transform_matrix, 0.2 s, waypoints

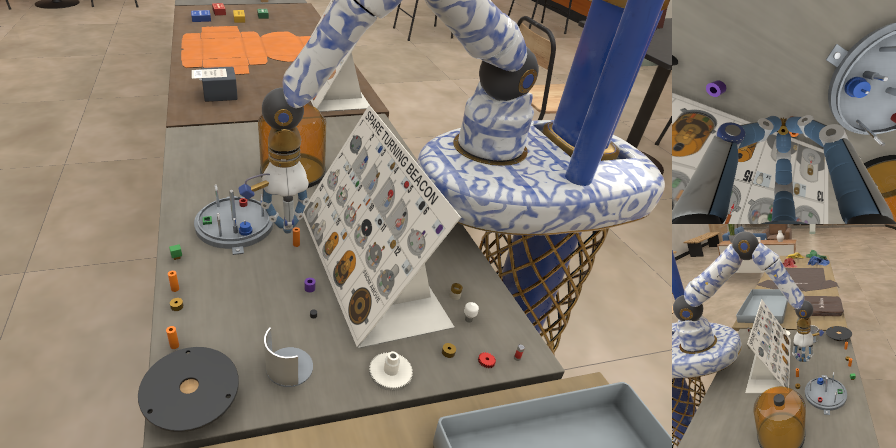R 521 57 86, -1 0 -100, -2 -100 0, 8, tips 0 -12 146, 9 6 146, -11 6 146. Base. Camera 635 894 722, -20 -77 -60, -97 23 4
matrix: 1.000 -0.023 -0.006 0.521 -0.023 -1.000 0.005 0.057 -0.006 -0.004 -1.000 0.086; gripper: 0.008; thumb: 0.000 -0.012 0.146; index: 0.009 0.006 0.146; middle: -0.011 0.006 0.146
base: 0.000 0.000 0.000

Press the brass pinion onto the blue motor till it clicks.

matrix: 0.994 -0.111 -0.005 0.554 -0.111 -0.994 0.005 0.026 -0.005 -0.004 -1.000 0.105; gripper: 0.000; thumb: 0.000 -0.006 0.143; index: 0.001 0.000 0.142; middle: -0.002 0.001 0.142
